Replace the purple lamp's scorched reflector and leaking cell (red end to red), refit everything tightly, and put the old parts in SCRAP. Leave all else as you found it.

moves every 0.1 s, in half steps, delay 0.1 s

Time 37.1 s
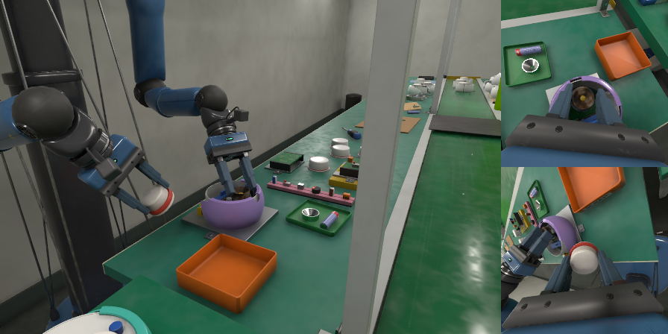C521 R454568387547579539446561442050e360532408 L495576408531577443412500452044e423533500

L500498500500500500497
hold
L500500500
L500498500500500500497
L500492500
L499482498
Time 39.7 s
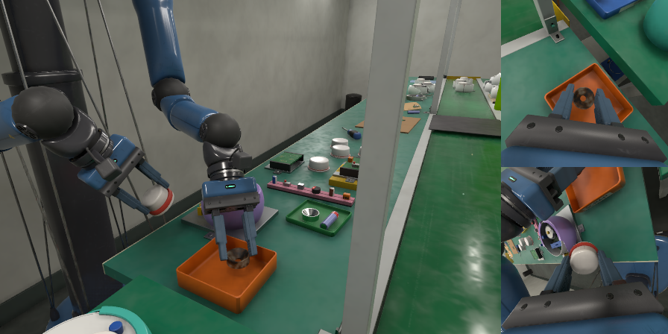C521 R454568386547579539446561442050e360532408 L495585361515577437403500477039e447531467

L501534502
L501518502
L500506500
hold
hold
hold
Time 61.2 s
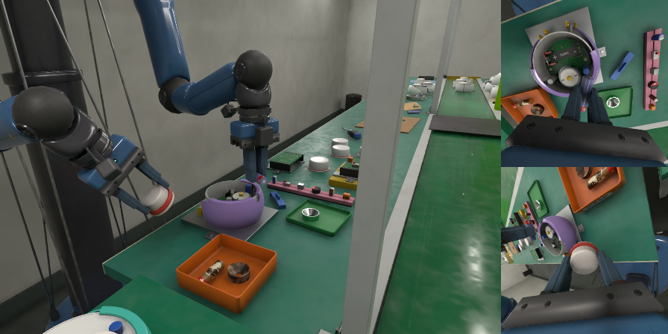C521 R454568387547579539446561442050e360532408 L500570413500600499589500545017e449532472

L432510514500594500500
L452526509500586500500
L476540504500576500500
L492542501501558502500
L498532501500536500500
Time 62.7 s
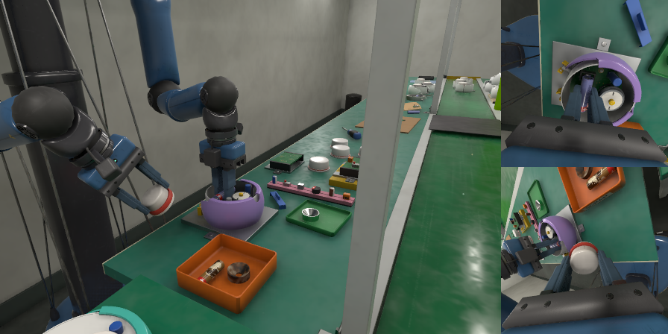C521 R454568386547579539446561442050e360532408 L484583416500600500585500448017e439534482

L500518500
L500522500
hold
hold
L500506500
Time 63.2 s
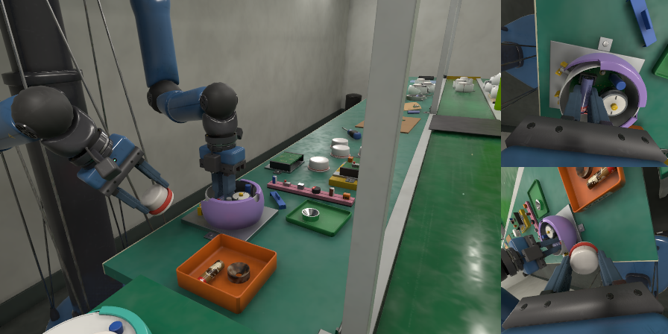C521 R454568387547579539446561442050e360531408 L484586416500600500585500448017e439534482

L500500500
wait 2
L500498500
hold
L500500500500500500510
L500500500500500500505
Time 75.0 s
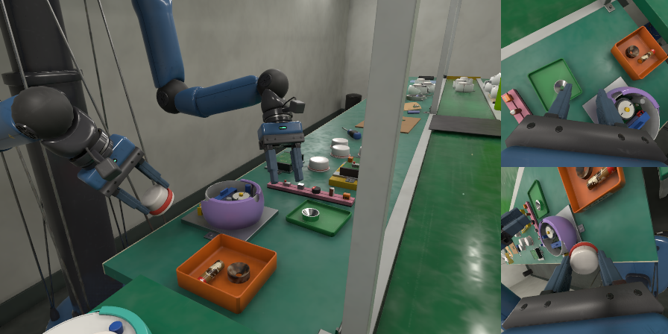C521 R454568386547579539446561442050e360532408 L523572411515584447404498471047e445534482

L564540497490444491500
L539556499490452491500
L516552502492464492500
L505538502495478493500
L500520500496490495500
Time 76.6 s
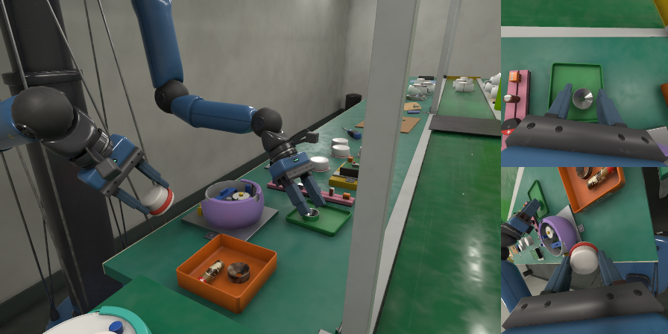C521 R454568386547579539446561442050e360532408 L536590411544577453427500431047e444534482

hold
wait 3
L500500500500500500497
hold
hold
hold
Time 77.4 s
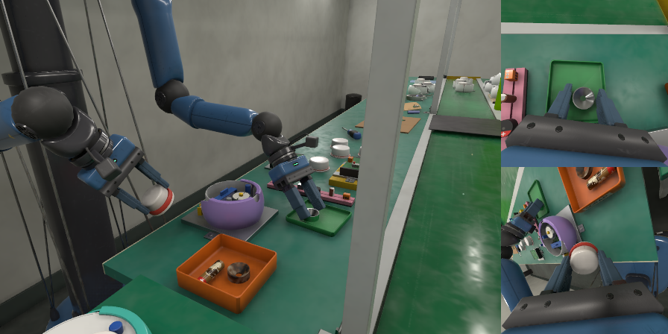C521 R454568386547579539446561442050e360532408 L536592411544576453427500431047e444534481

L500498500500500500497
hold
L500500500500500500497
hold
L500498500
L500490500
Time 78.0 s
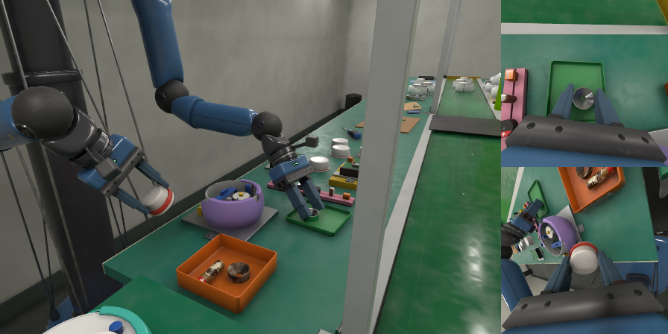C521 R454568386547579539446561442050e360532408 L536592411544576453427500431039e444534481

L500478500
L498456501499502503500
L496434500498502505500
L485428500497504503500
L469434498497508503500
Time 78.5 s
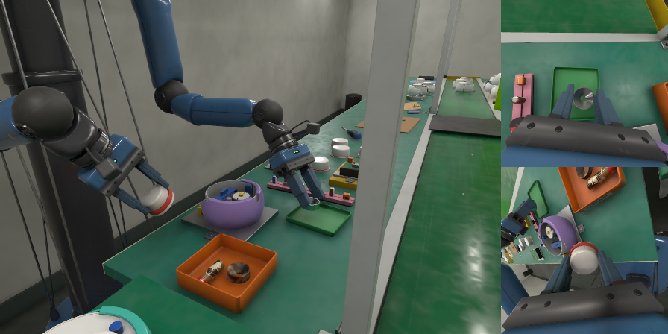C521 R454568386547579539446561442050e360532408 L536582411542577452427498432039e443534482

L446452495499510503500
L426470494500512500500
L412484496501514497500
L404486495503516497500
L404488495503518497500
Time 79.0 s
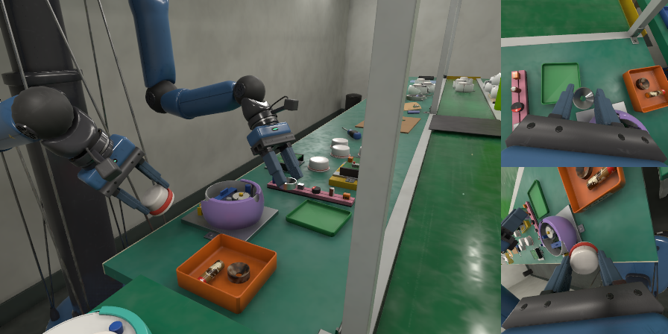C521 R454568386547579539446561442050e360532408 L519571410537577448421497439039e434534488

L409490495501518497500
L424500495501516497500
L442510496499512498500
L467514499
L487514499499502503500
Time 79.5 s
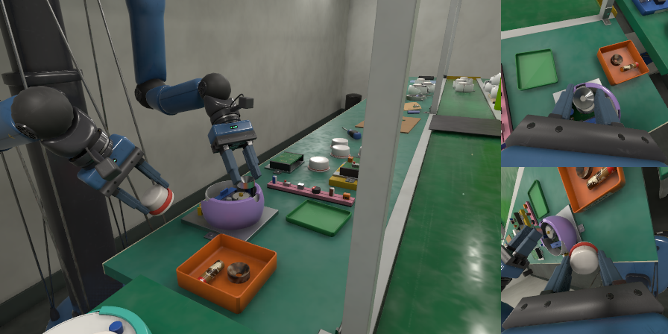C521 R454568386547579539446561442050e360532408 L497570409532577444413501451039e424533499

hold
hold
hold
hold
L500504500
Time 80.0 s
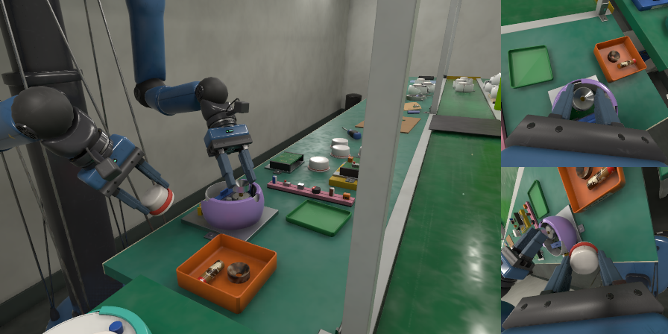C521 R454568386547579539446561442050e360532408 L495572408530577443412500452039e423533500

L500510500
L500514500
L500516500
L500514500
L500510500
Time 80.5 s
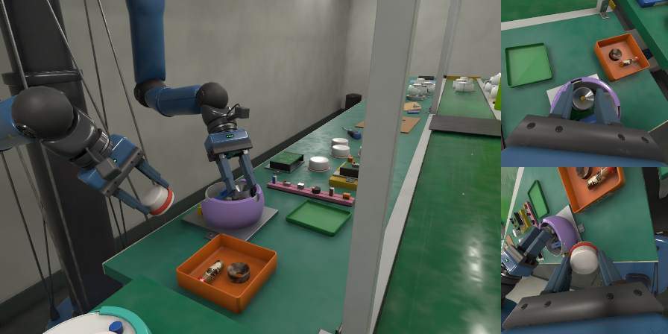C521 R454568386547579539446561442050e360532408 L496575408530577443412500452039e423533500

hold
L500502500
hold
hold
L500500500500500500507
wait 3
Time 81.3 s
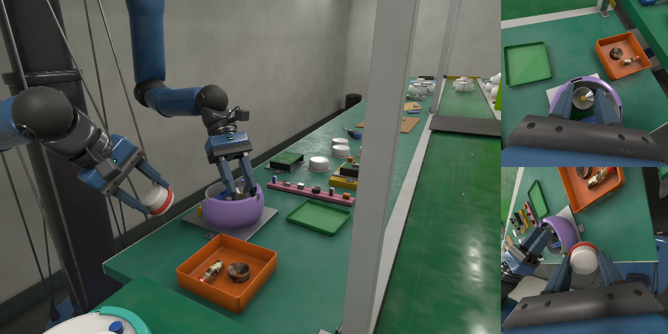C521 R454568386547579539446561442050e360532408 L496576408530577443412500452045e423533500

L500496500502500499500
L500488500501502497500
R503496501496496500500 L502472504506506493500
R509492505489490500500 L503454507512510486500
R523490514482482503500 L512450519516508482500
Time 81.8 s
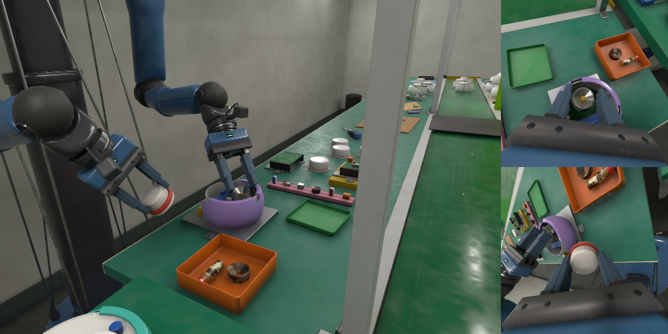C521 R454568387547579538447560440050e360532407 L496573409531577445411503454046e423533500

R541492524472470505500 L523460540518504481500
R558496534464462508500 L535476561517498484500
R567502541463460511500 L542492580515492489500
R572504543467464514500 L548502588513488490500
R574504542471470519500 L549506590513484490500
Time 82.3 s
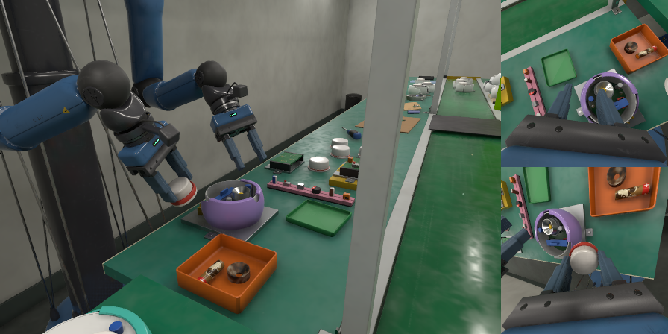C521 R466567394532591526465537414050e373534397 L503564422542580456412523457046e420532501

R573502545474474522500 L547504591512482493500
R573502545474478522500 L546504589512482493500
R570504542476482521500 L545504587511484491500
R564504538483486520500 L545504585510484492500
R549504529487492516500 L537504571508486494500
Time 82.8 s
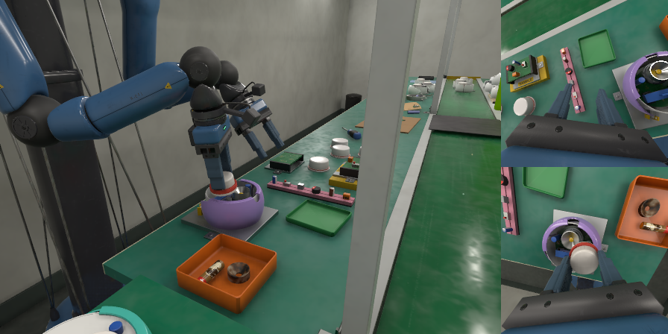C521 R487568406509599507483508402050e405531397 L516565446553580472422534448046e414531498

R529504516491496510500 L525502548507490495500
R512504508 L514500527503494497500
L505500511
L501498502502498499500
hold
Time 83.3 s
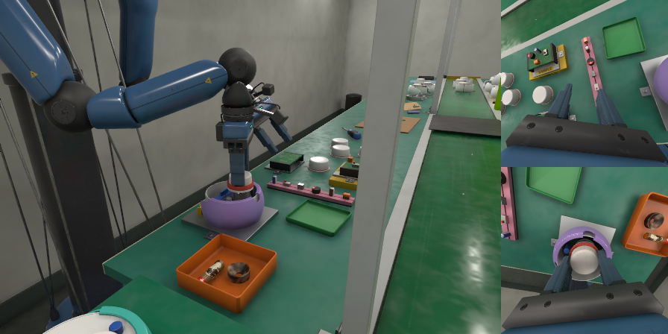C521 R494569411500600500487500401050e417526400 L522566458558579480427539444046e412531495

hold
R502508499
R502518499
R500524500
R498524501
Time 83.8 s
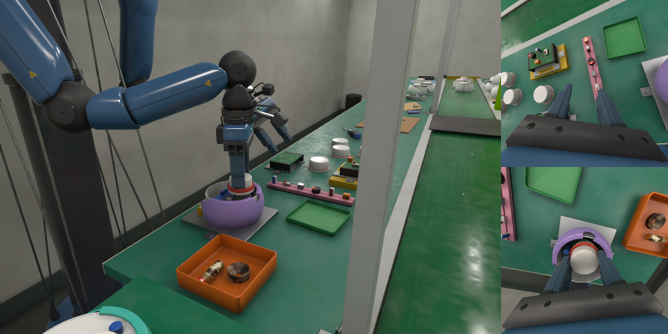C521 R494571410500600500487500401050e416526400 L522566458558579481428540444046e413531495

R498520501
R500512500
R500506500
hold
hold
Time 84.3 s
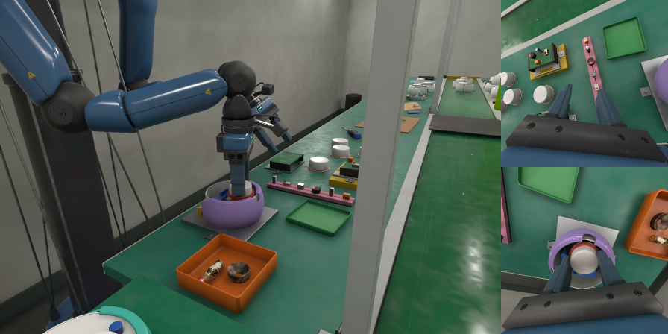C521 R494575410500600500487500401050e416527400 L522566458558579481428540444046e413531495

R500502500500544500500
R500504500500590500500
R500504500500608500500
R500504500500604500500
R500504500500580500500
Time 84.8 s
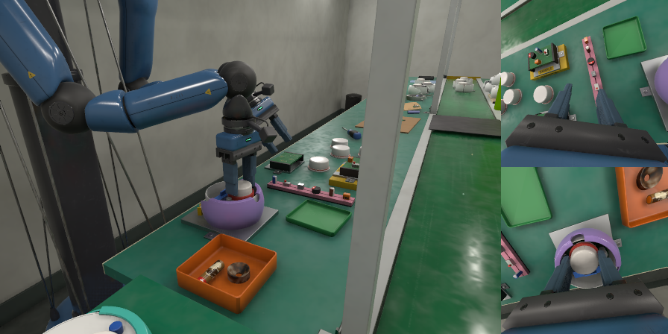C521 R494575410500600500431500428050e416527400 L522566458558579481428540443046e413531495

R500502500500552500500
R500502500500540500500
R500502500500538500500
R500502500500536500500 L500500500
R500504500500542500500
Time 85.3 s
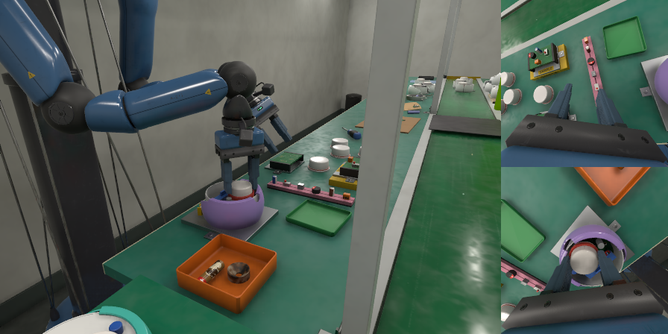C521 R494576410500600500406500467050e416527400 L522566458558579481428540443046e413531495

R500504500500568500500
R500504500500590500500
R500504500500576500500
R500504500498552501500
R500504500498540501500
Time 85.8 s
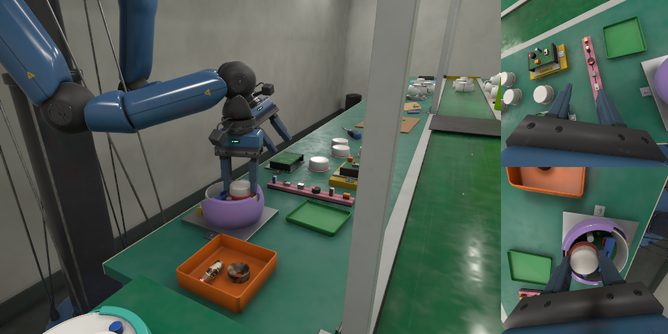C521 R494576410500600500404500527050e416527400 L522566458558579481428540443046e413531495

R500504500500538500500
R500504500500536500500
R500504500500542500500
R500504500500568500500
R500504500500594500500
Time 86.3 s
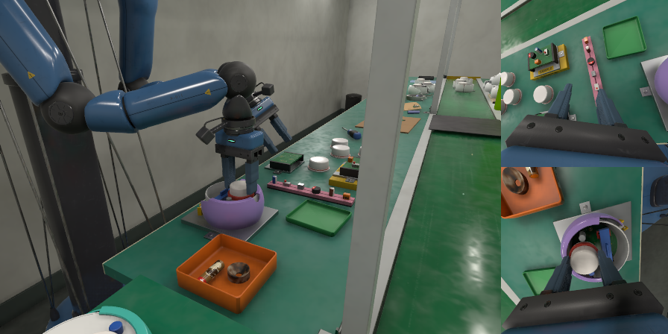C521 R494576410500600500422500562050e416527400 L522566458558579481428540443046e413531495

R500504500500606500500
R500504500500604500500
R500504500500580500500
R500504500501552502500
R500504500501540502500
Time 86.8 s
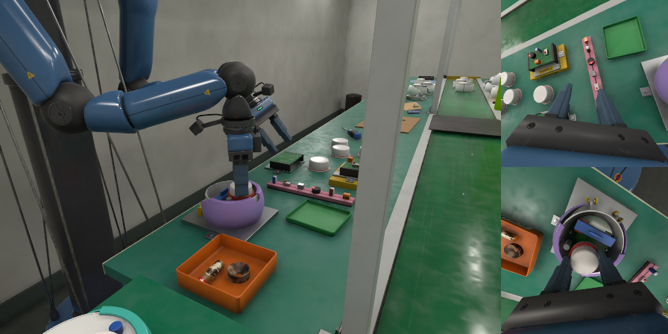C521 R494576410500600500494500600050e415527400 L522566458558579481428540443046e413531495

R500504500500538500500
R500504500500536500500
R500504500500542500500
R500504500500568500500
R500504500500588500500
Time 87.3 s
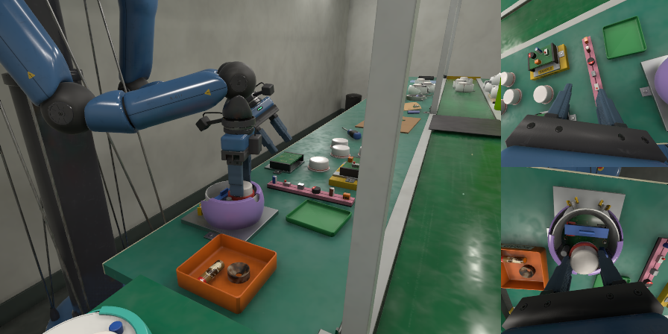C521 R494576410500600500533500595050e416527400 L522566458558579481428540443046e413531495

R500504500500576500500
R500504500500552500500
R500504500502540499500
R500504500502538499500
R500504500501538502500
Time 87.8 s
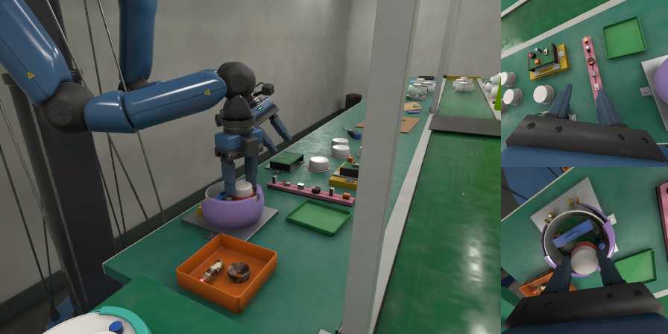C521 R494576410501600500578500562050e415527400 L522566458558579481428540443046e413531495

R500504500501542502500
R500504500500566500500
R500502500500594500500
R500502500500608500500
R500502500502610499500
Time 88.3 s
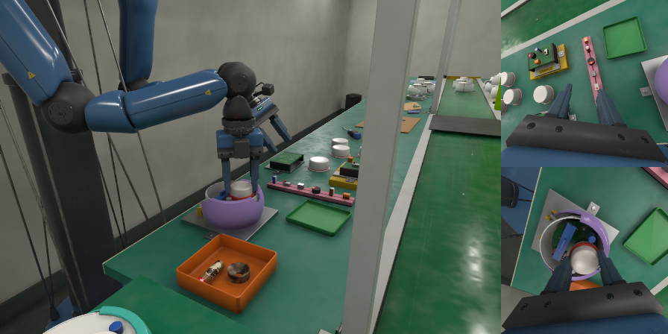C521 R494576410500600499600500504050e416527400 L522566458558579481428540443046e413531495

R500502500502608499500
R500502500500604500500
R500500500500580500500
R500500500502552499500
R500500500502538499500
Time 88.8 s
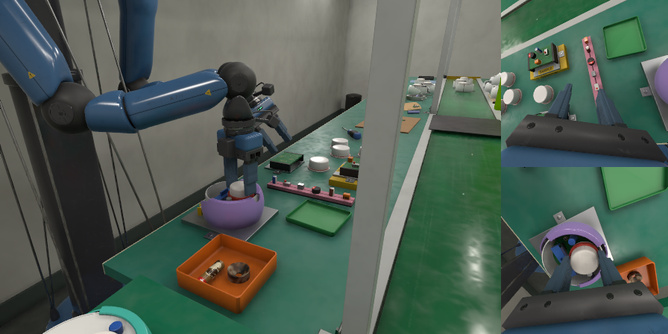C521 R494576410500600500567500426050e416527400 L522566458558579481428540443046e413531495

R500500500500536500500
R500500500500536500500
R500500500502534499500
R500500500502520499500
hold
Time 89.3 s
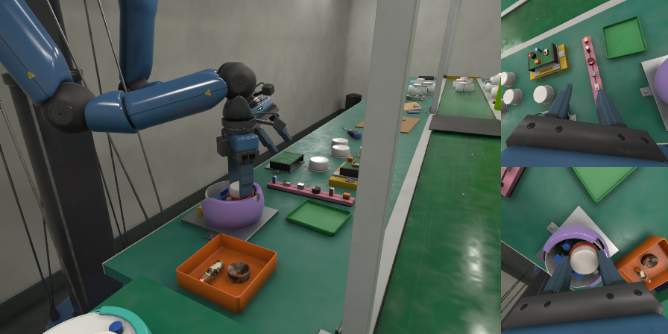C521 R494576410500600500539500408050e416527400 L522566458558579481428540443046e413531495

hold
R501500502500500500510
R501500502500500500509
hold
hold
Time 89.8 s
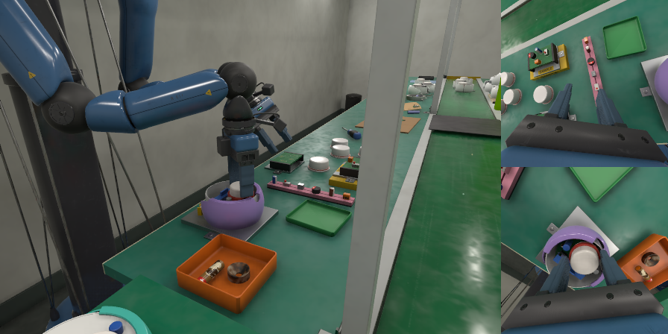C521 R494576410500600500539500408060e416527400 L522566458558579481428540444046e413531495

R500500500500494500500
R499500498500454500500
R500498500500414500500
R498498501502396499500
R498500501502392499500
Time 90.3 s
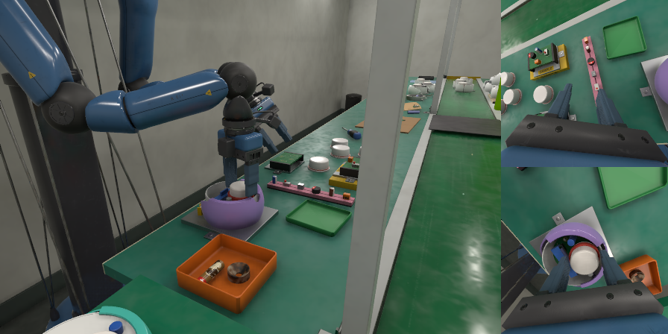C521 R494576410500600500574500433059e416527400 L522566458558579481428540443046e413531495

R500500500499392498500
R500500500499392498500
R500500500500390500500
R500500500500390500500
R500500500500392500500
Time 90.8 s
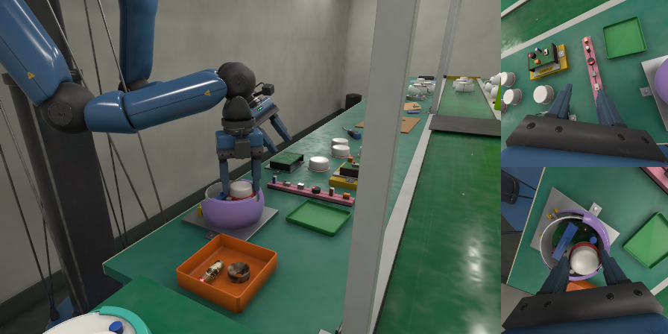C521 R494576410500600500596500529059e415527400 L522566458558579481428540443046e413531495

R500500500500392500500
R500500500500392500500
R500498500500392500500
R500498500500392500500
R500500500500400500500
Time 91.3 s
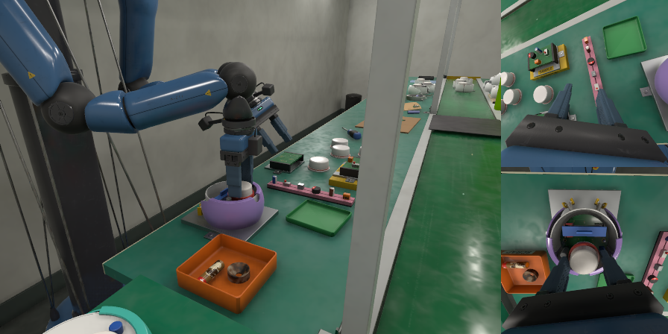C521 R494576411500600500524500597059e416527400 L522566458558579481428540443046e413531495

R499500498500438500500
R500500500500478500500
hold
hold
R500498500500500500491
hold
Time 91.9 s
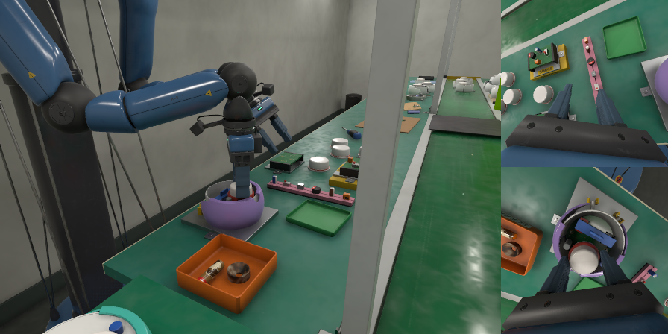C521 R494576411500600500486500599059e416527400 L522566458558579481428540443046e413531495

hold
hold
R498500501500500500491
hold
R498500501500508500500
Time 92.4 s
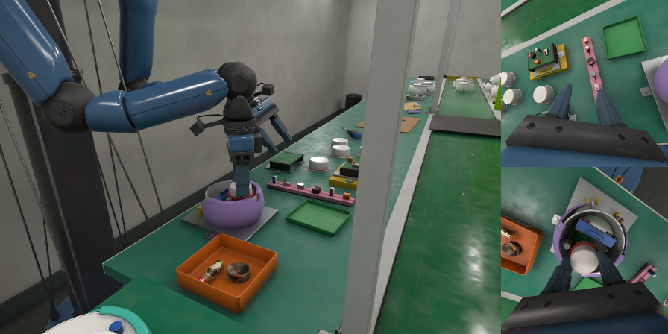C521 R494576410500600500486500599050e416527400 L522566458558579481428540444046e413531495

R498500501500544500500
R500500500500582500500
R500500500500600500500
R498500501500604500500
R498500501500604500500
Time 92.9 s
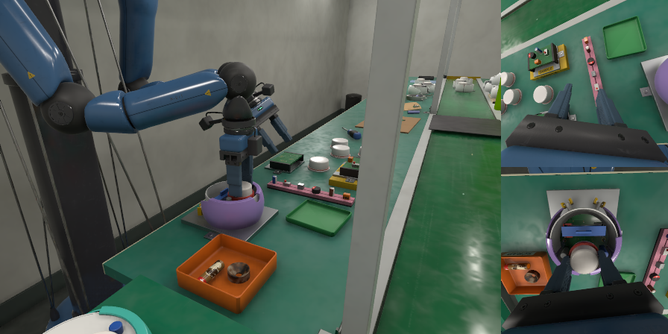C521 R494576410500600500546500589050e416527400 L522566458558579481428540444046e413531495

R498500501501604502500
R500500500501604502500
R500500500501602502500
R498500501500604500500
R499502503500600500500
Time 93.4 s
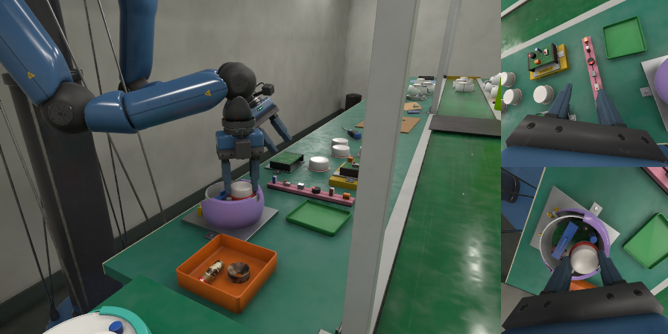C521 R494576410500600500599500511050e416527400 L522566458558579481428540444046e413531495

R501502502500576500500
R501500502501554502500
R501502502500544500500
R501502502500542500500
R501502502502540499500
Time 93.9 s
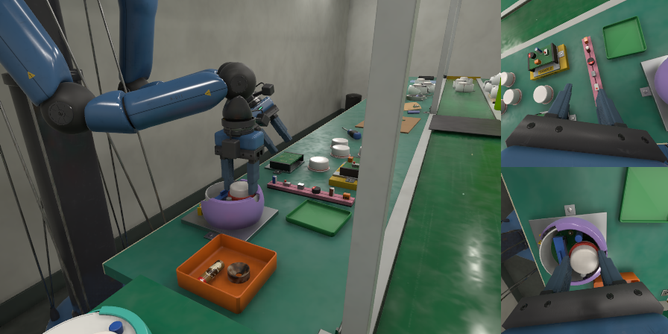C521 R494576410500600499588499453050e416527400 L522566458558579481428540444046e413531495

R501502502502540499500
R501502502500530500500
R500502500500522500500
R499502498500518500500
R497502499501518502500
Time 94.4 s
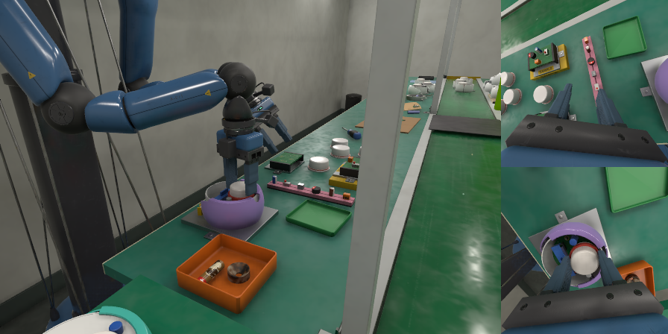C521 R494576411501600500573499432050e416527400 L522566458558579481428540443046e413531495

R500500500500498500500
hold
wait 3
R500500500500502500511
hold
hold
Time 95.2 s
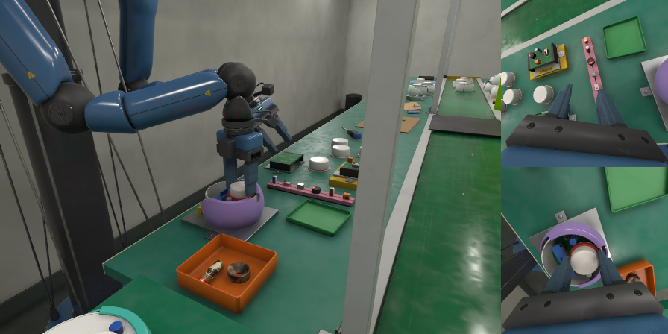C521 R494576411500600500573499432050e415527400 L522566458558579481428540444046e413531495

hold
hold
hold
R500498500
R500494500
R500486500
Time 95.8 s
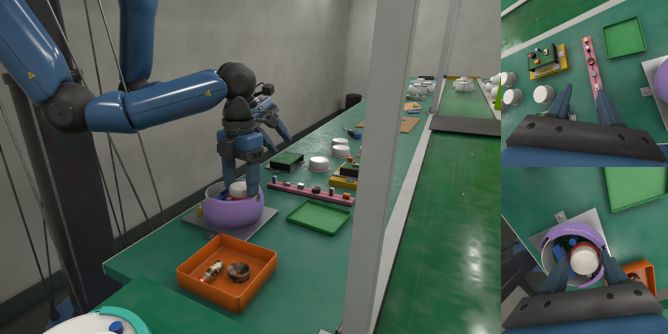C521 R494576411500600500573499431061e416527400 L522566458558579481428540443046e413531495

R498472496498500496500
R496458491496502491500
R486460473495504483500
R475468452493508477500
R465484432494514474500
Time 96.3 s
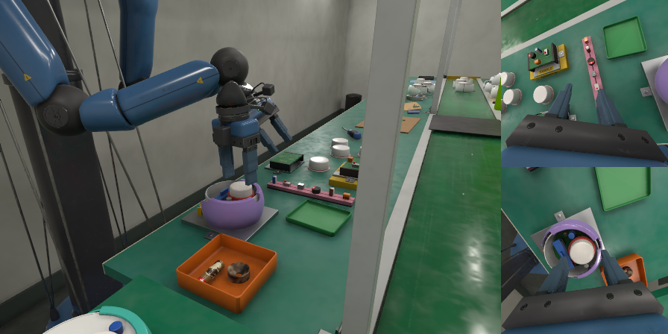C521 R493568408508600497571492430061e412528399 L522566458558579481428540443046e413531495

R458496420495516472500
R453502415494518470500
R453502415494520470500
R453502415496520469500
R455500415498522470500
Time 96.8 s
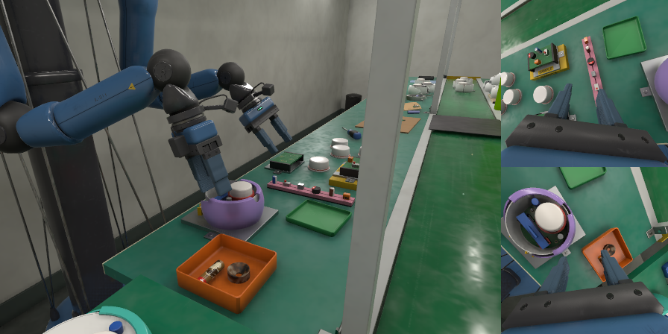C521 R482566387533594489555471421061e386534395 L522566458558579481428540444046e413531495

R457500418502524469500
R458500426505524470500
R467500442503522477500
R479500461505516485500
R490500482503508492500
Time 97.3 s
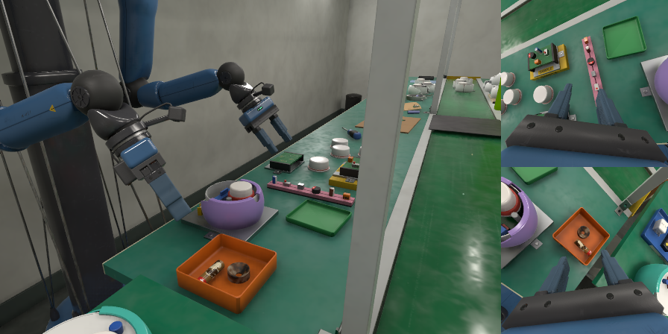C521 R470566366554582481528462412061e364533400 L522566458558579481428540444046e413531495

R498500494
hold
hold
hold
hold
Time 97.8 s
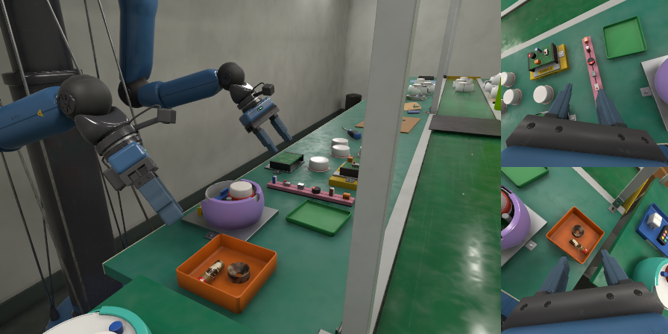C521 R469566364556581481523463410061e362533401 L522566458558579481428540444046e413531495

hold
hold
hold
hold
hold
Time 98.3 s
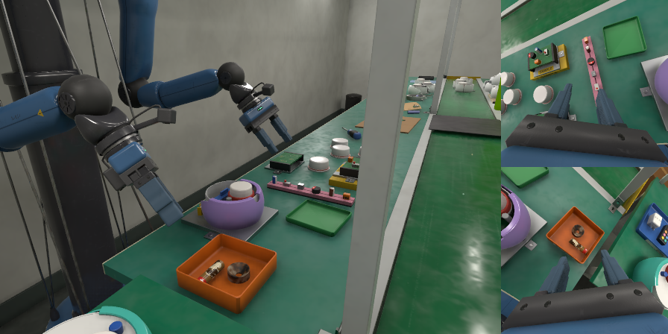C521 R469566364556581481523463410061e362533401 L522566458558579481428540443046e413531495

done
